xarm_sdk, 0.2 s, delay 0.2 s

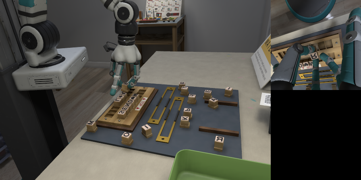R 395 -96 72, -12 -5 -99, 99 3 -12, 22, tips 0 -19 146, 106 -35 135, 11 15 146, -11 15 147, -105 -35 136. Base. Camera 523 -822 408, -12 89 -45, 99 8 -10
arm.set_servo_cartesian([395.2, -96.5, 72.1, -173.0, 2.5, 91.8])
arm.set_gripper_position(116)
arm.move_thumb(0.0, -18.6, 146.3)
arm.move_index(106.0, -34.7, 135.2)
arm.move_middle(11.5, 14.9, 146.0)
arm.move_ring(-11.5, 15.2, 146.6)
arm.move_little(-105.4, -34.6, 135.6)
base.move(0.0, 0.0, 0.0)

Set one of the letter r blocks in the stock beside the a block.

arm.set_servo_cartesian([395.2, -96.0, 54.7, -173.2, 2.2, 92.6])
arm.set_gripper_position(106)
arm.move_thumb(0.0, -17.0, 146.3)
arm.move_index(110.1, -36.0, 130.8)
arm.move_middle(11.3, 15.5, 145.5)
arm.move_ring(-10.9, 13.5, 145.8)
arm.move_little(-109.5, -36.0, 131.4)
